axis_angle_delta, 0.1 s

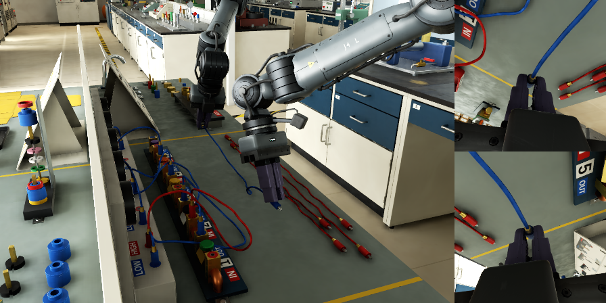R 232 -177 98, 6 -44 -90, 98 -13 13, 10. L 219 307 98, -5 45 -89, -91 -39 -15, 10. Base. Camera 535 960 493, -29 -87 -39, -95 32 0

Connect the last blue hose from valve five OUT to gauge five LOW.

right position: 2.1 -0.8 1.9; rotation: 0.85 -0.35 -0.39 8.9; gripper: 0.0
left position: 2.8 -3.5 1.9; rotation: -0.69 -0.58 0.44 9.2; gripper: 0.0
base: 0.0 0.0 0.0
